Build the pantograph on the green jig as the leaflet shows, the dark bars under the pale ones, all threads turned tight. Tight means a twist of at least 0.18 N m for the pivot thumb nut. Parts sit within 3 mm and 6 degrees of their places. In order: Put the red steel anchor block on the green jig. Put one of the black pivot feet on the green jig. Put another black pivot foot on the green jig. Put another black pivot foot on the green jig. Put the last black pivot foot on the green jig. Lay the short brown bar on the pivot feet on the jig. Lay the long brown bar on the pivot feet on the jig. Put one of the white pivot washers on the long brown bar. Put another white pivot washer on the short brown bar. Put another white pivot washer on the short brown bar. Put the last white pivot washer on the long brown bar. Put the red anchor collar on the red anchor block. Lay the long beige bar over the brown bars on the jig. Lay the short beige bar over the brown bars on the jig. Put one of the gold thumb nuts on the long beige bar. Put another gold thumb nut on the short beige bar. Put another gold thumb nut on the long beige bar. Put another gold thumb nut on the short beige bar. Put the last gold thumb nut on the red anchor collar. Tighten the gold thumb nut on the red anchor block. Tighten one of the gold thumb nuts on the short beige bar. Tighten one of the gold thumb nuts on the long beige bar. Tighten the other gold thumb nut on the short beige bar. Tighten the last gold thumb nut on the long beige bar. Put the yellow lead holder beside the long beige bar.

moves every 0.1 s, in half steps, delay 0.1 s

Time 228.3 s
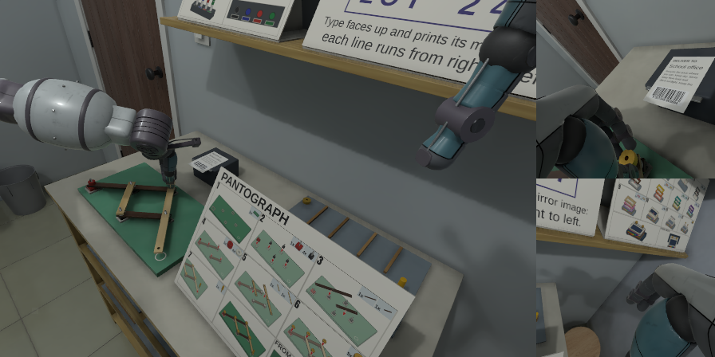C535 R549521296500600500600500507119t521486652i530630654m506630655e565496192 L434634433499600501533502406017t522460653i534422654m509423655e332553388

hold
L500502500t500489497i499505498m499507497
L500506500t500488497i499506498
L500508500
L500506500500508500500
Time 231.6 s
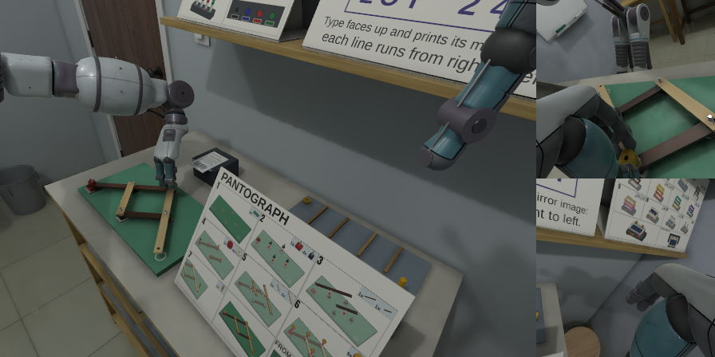C535 R549521296500600500600500507119t521486652i530630654m506630655e565496192 L434635435502600498496502600016t522460653i534423654m509424654e354548400

hold
hold
Lt500494499i499503500m500503499
Lt500501500i500501500m500501500
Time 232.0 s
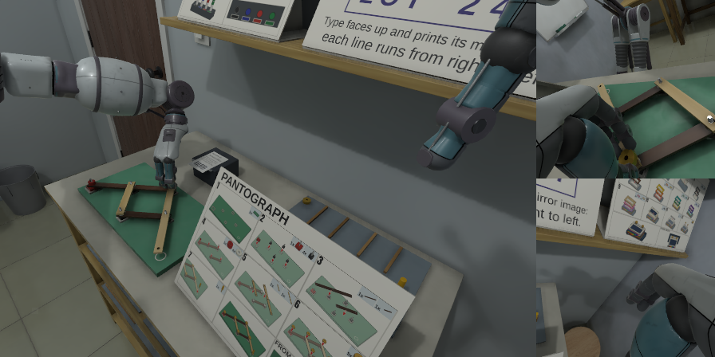C535 R549521296500600500600500507119t521486652i530630654m506630655e565496192 L434635435501600498496502600016t522460653i534422654m509424654e354548400

Li500500499m500499500
Li500499500
Lt500500499m500499500
Lt500501500i500499500m500499500
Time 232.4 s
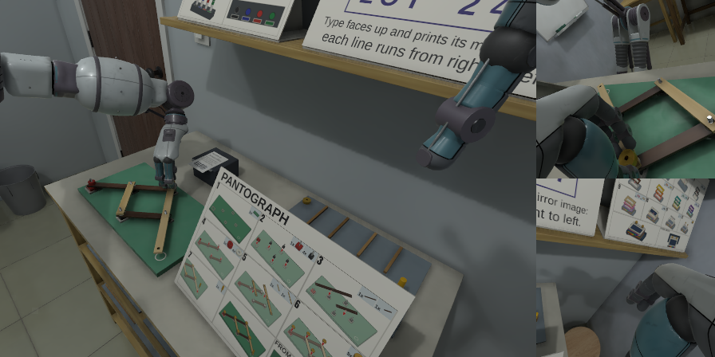C535 R549521296500600500600500507119t521486652i530630654m506630655e565496192 L434635435501600498496502600019t522462653i534421654m509422654e354548400

Lt500505500i500495500m500494500
Lt500507501i500491500m500491500
Li500492500m500492500
Lt500504500i500497500m500497500
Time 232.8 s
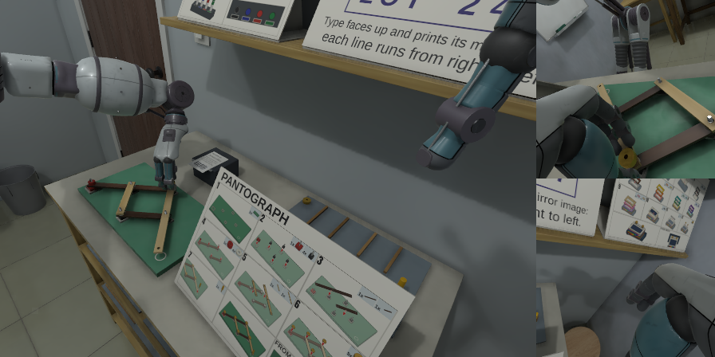C535 R549521296500600500600500507119t521486652i530630654m506630655e565496192 L434635435501600498496502600032t522467653i534414654m509415654e354548400

Li500501500
Li500503500m500501500
L500490500
L500472500
L509458496
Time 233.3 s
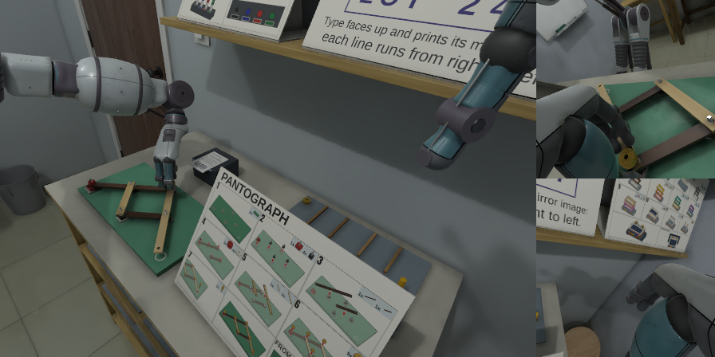C535 R549521296500600500600500507119t521486652i530630654m506630655e565496192 L434634435501600498496502600035t522469653i534414654m509414654e354548400

L524452490
L555458481500496500500
L587466470500492500500
L612480460500490500500
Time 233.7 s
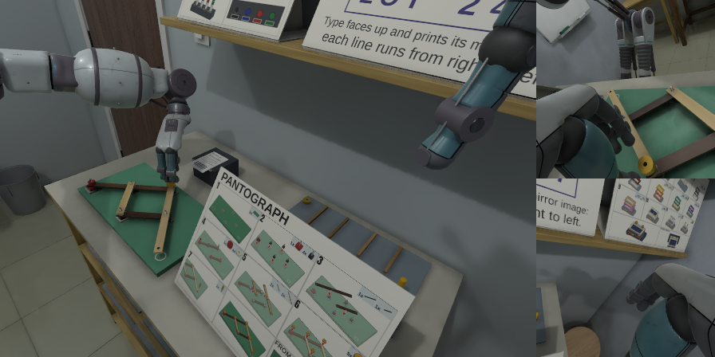C535 R549521296500600500600500507119t521486652i530630654m506630655e565496192 L439625433502600499495501600035t522470653i534415654m509414654e354547400

L623490455500490500500e573484524
L626498450500488500500e577480521
L625500446500486498500
L622504443500486498500
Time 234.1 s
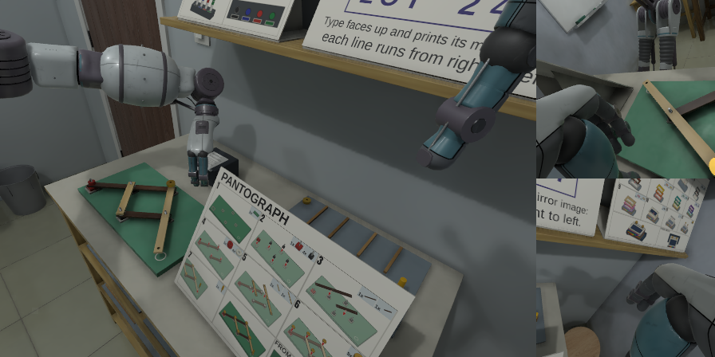C535 R549521296500600499600500507119t521486652i530630654m506630655e565496192 L463622424501600499488501599035t522470653i534415654m509414654e369544404

L620508442500486498500e575496513
L619510440501484498500e576492511
L619512436501482498500e574492508
L615512430500480498500e575494505
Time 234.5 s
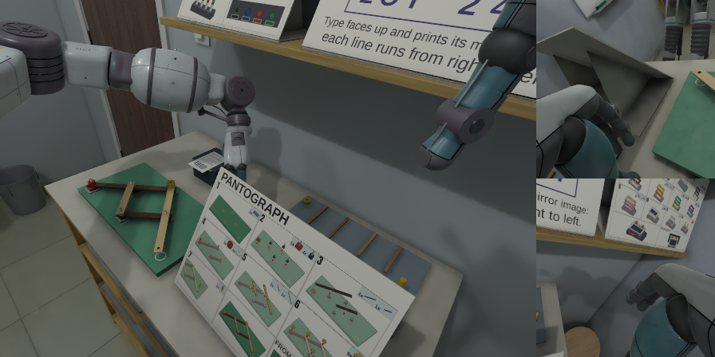C535 R549521296500600499600500507119t521486652i530630654m506630655e565496192 L488624412500600499477501597035t522470653i534415654m509414654e385542407

L612514425500480498500e575500503
L609514421501480498500e570498500
L604516418501480498500e569502498
L603514415501480496500e571500496
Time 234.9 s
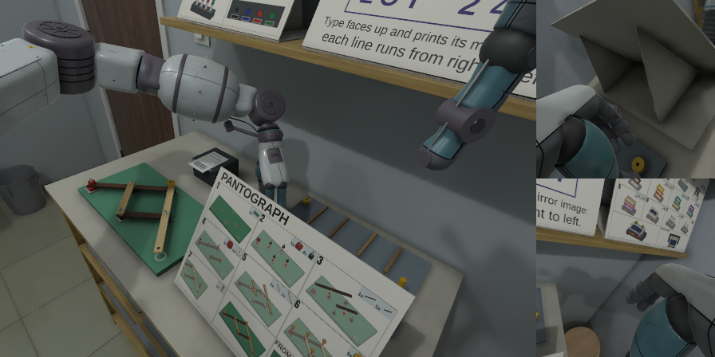C535 R549521296500600499600500507119t521486652i530630654m506630655e565496192 L511627397499600500464500593035t522470653i534415654m509414654e401541408

L601516413499482496500e576498493
L600514409500482498500e584496489
L600514409500482498500e583492485
L598514408501484498500e590496481
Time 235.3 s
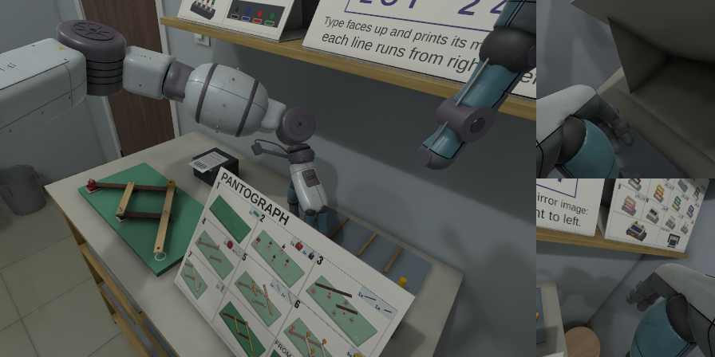C535 R549521296500600499600500507119t521486652i530630654m506630655e565496192 L532629379499600500452500588035t522470653i534415654m509414654e418541406

L598514408501486498500e593496476
L594514409500488498500e592494471
L591508413499490496500e591490467
L576506427501492496500
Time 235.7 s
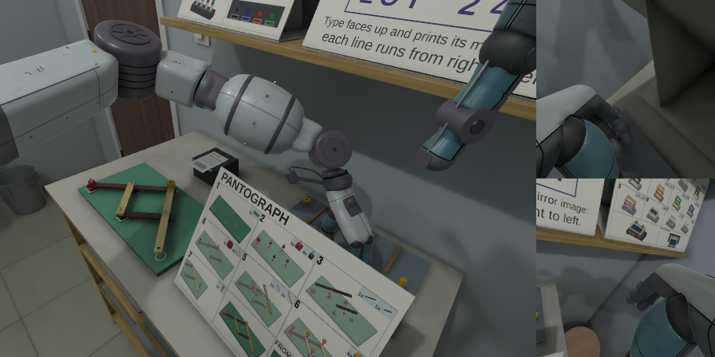C535 R549521296500600499600500507119t521486652i530630654m506630655e565496192 L552632360499600500443499582035t522470653i534415654m509414654e437539401

L553514445
L534502470500496498500
L514500489500498498500
L502500500
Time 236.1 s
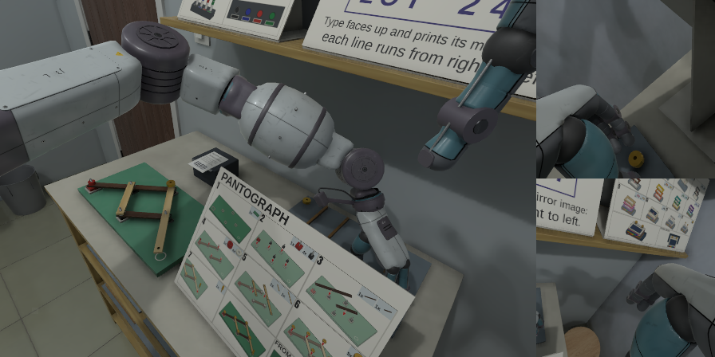C535 R549521296500600500600500507119t521486652i530630654m506630655e565496192 L564633348499600500440500580035t522470653i534415654m509414654e450539396

hold
hold
L506514492
L511526485
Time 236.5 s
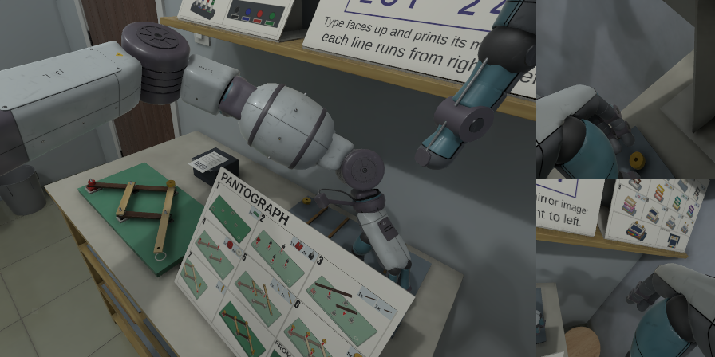C535 R549521296500600500600500507119t521486652i530630654m506630655e565496192 L564633348500600500440500580035t522470653i534415654m509414654e450539396

L512536483e521516491
L510534490e519514492
L504534493e511518495
L501528496e509514496
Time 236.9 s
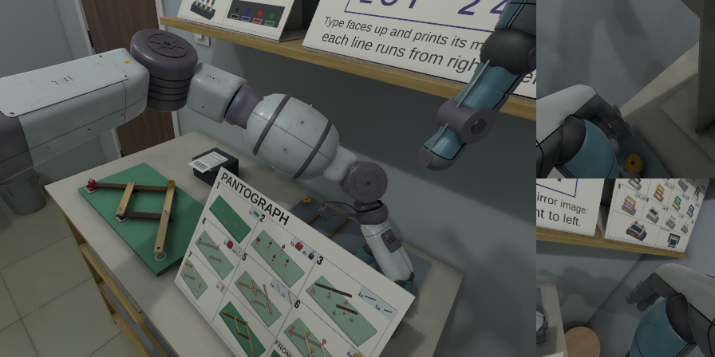C535 R549521296500600499600500507119t521486652i530630654m506630655e565496192 L567640345500600500440500580035t522470653i534415654m509414654e454542395

L498526499
L502512501
L500508500
L500502500
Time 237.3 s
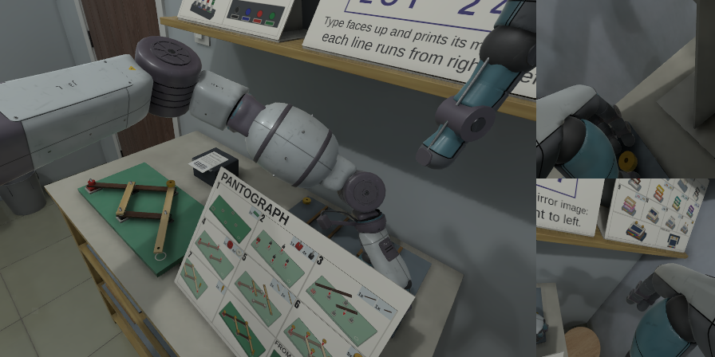C535 R549521296500600500600500507119t521486652i530630654m506630655e565496192 L567644345500600500440500580035t522470653i534415654m509414654e455545394

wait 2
Lt500499500m500502500
Lt500496500i500504500m500505500
hold
Lt500497500i500504500m500505500
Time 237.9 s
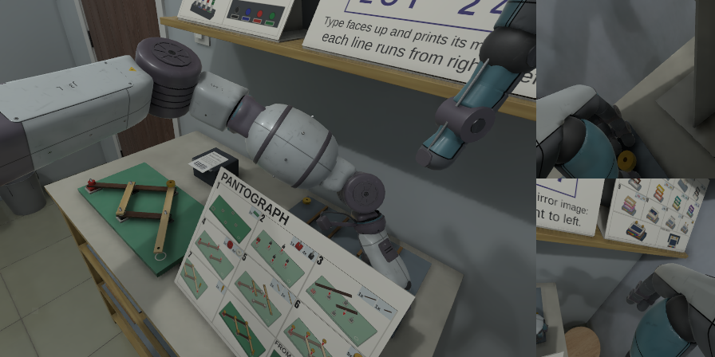C535 R549521296500600500600500507119t521486652i530630654m506630655e565496192 L567645345501600500440500580032t522468653i534416654m509416654e455545394

Lt499497500i500504500m500505500
Lt499497500i500504500m500505500
Lt500497500i500504500m500505500
Lt500497500i500504500m500505500
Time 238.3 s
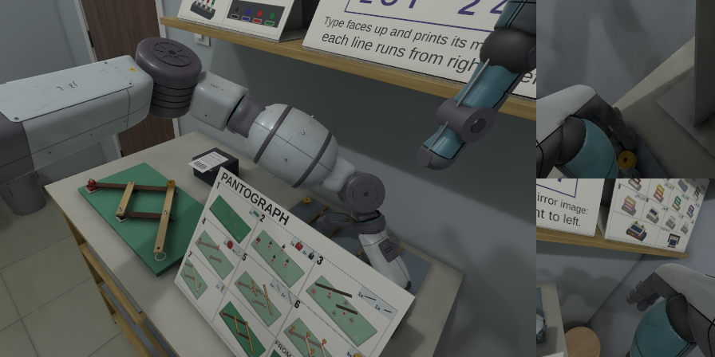C535 R549521296500600500600500507119t521486652i530630654m506630655e565496192 L567645345501600500440500580022t521464653i534421654m509422655e455545394

Lt500501500i500504500m500500499
Li500504500m500499499
Li500504500
Lt500496500i499500500m500502500
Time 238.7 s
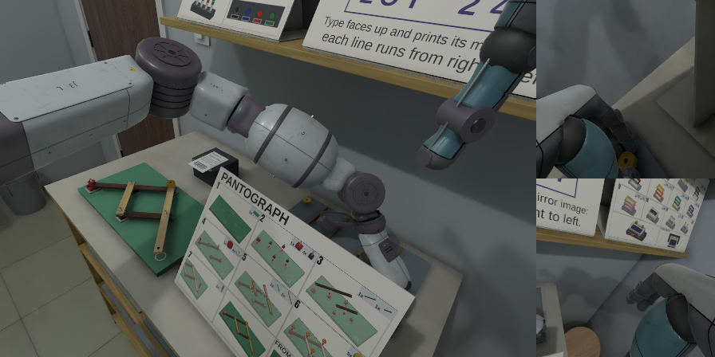C535 R549521296500600500600500507119t521486652i530630654m506630655e565496192 L567645345501600500440500580020t521465653i534426655m509423654e455545394

Lt501491498i499501499m500504499
Lt501493499i499500500
Li500502499
Lt500494499
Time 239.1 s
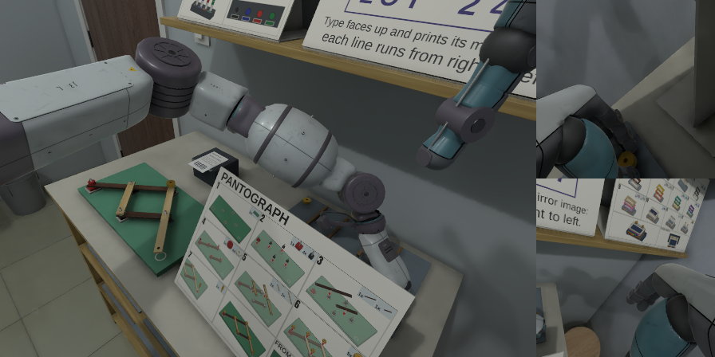C535 R549521296500600500600500507119t521486652i530630654m506630655e565496192 L567645345501600500440500580017t521463653i534425655m509424654e455545394

Li499503499m500504499
Lt500492498i499504499
hold
L500498500
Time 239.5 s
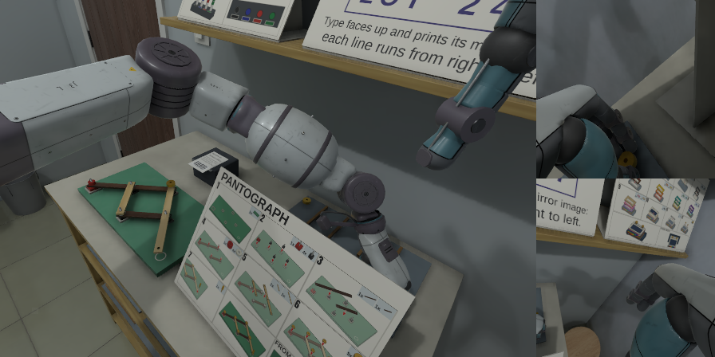C535 R549521296500600500600500507119t521486652i530630654m506630655e565496192 L567645345501600500440500580017t521463653i533426654m509425654e455545394

L500482502
L496464507500498500500
L482446527500490500500e468456513
L466438549500480500500
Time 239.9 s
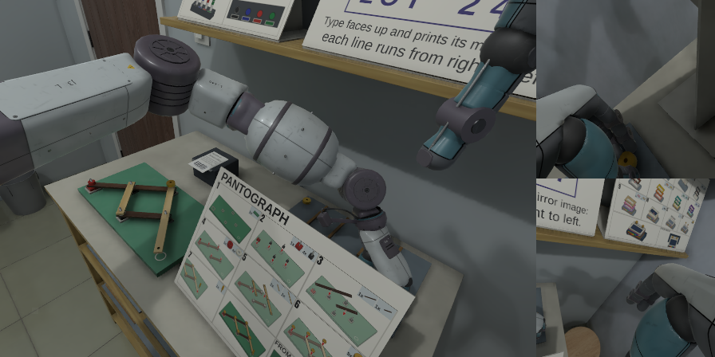C535 R549521296500600500600500507119t521486652i530630654m506630655e565496192 L567641346500600500439500580017t521463653i534426654m509424655e454543395

L447434574500470500500
L434442589498462500500m500505498e400438531
L426450597498458500500t501491498m500506498e391444527
L424456600500456500500t501490498i499505499e379466528
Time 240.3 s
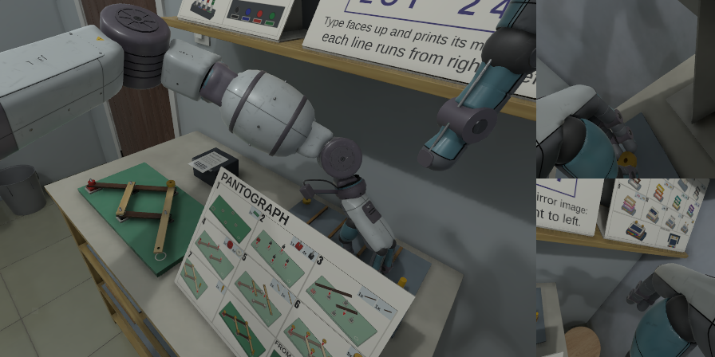C535 R549521296500600500600500507119t521486652i530630654m506630655e565496192 L557629359501600500425500566017t521463653i534426654m509424655e438531400

L420464598500454502500e369496528
L416468597500450502500t500490497e366516525
L413468596500448502500e366514516
L409474593500446500500e373520509
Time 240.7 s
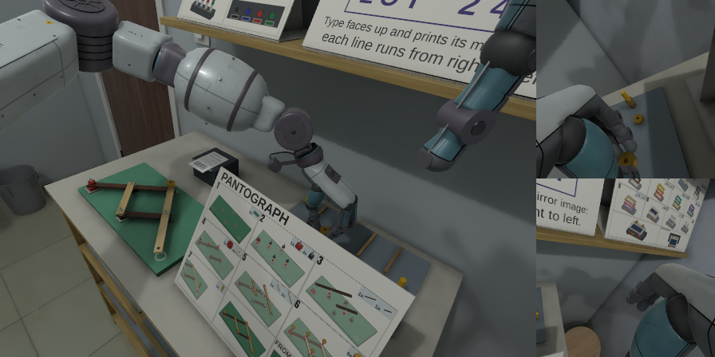C535 R549521296500600500600500507119t521486652i530630654m506630655e565496192 L541621379500600500407500538016t522463653i533426655m509425655e412529406

L403482588500444500500e369522502
L400484583502440501500e373520494
L395494571500438502500e378534489
L392496564500436502500e377540483
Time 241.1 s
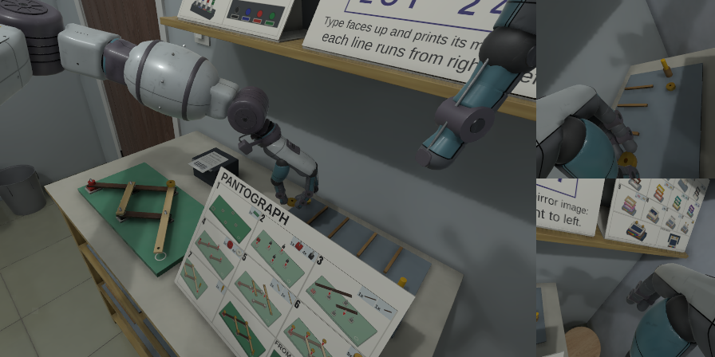C535 R549521296500600500600500507119t521486652i530630654m506630655e565496192 L521617398501600500400501498016t521462653i533426655m509425655e385533406

L386504557500436502500
L385506551502436501500
L381512544502436501500
L378514539500436502500
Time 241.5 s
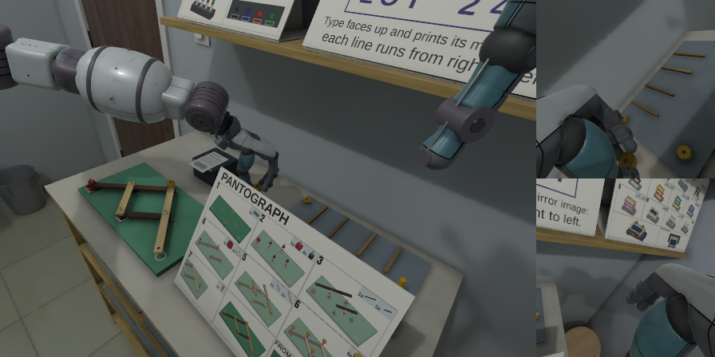C535 R549521296500600500600500507119t521486652i530630654m506630655e565496192 L498617410501600499411500455016t521462653i533426655m509425655e360541402

L375516535501436504500
L374518531501436504500
L373520529501436504500
L373520527501436504500
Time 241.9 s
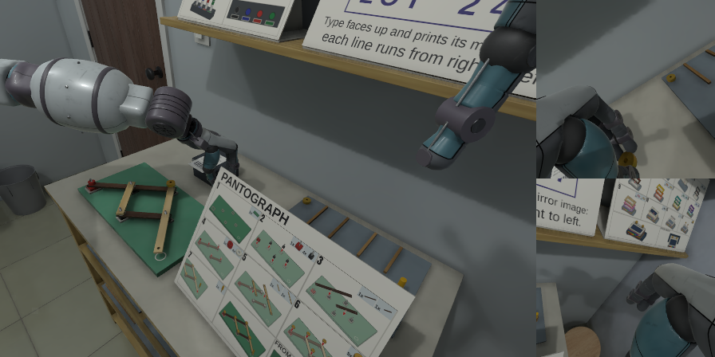C535 R549521296500600500600500507119t521486652i530630654m506630655e565496192 L472620418501600500440500420016t521462653i533426655m509425655e340549393

L373520527501438504500e431534452
L370522526499440504500
L372520525499440502500
L370522524499440504500
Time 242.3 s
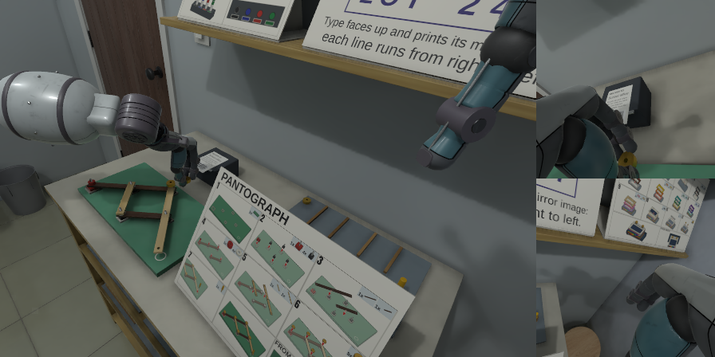C535 R549521296500600500600500507119t521486652i530630654m506630655e565496192 L446623424501600500481500402016t521462653i533426655m509425655e325557383

L370522524499440504500e450526452
L372520523499442504500i500504498m499506497e454530451
L378518524499444504500
L390516521499450504500
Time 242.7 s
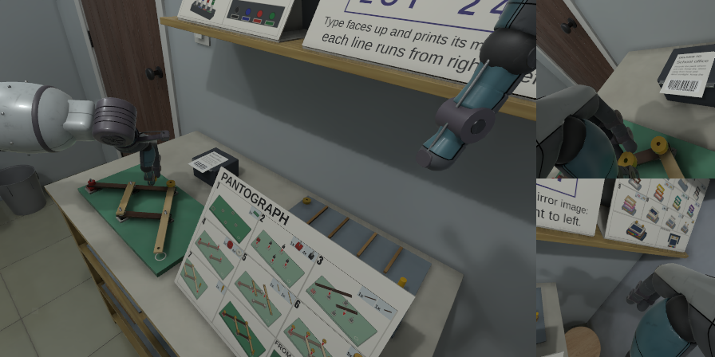C535 R549521296500600500600500507119t521486652i530630654m506630655e565496192 L420627429502600500523499403016t521462653i534426655m509425655e313563372

L413516516499462504500
L441510512499474504500e486508483
L470504505499486502500e496508493
Lt500491498
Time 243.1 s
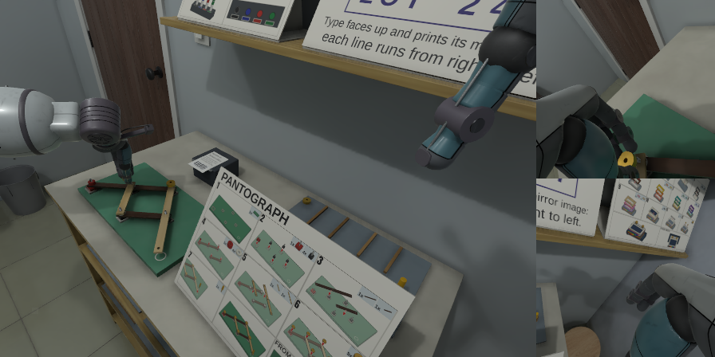C535 R549521296500600500600500507119t521486652i530630654m506630655e565496192 L401630433501600500550499413016t521462653i534426654m509425654e307566365

L500500500500500502500t500494499i499502500m500504499
hold
Lm500504498
hold
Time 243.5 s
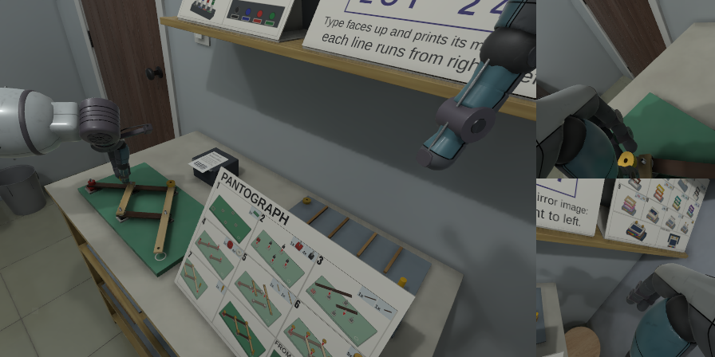C535 R549521296500600500600500507119t521486652i530630654m506630655e565496192 L400630433500600500552499414017t521463653i534426655m509425655e307566364

L505502505
L512504509500500502500
L515508513
L513510513
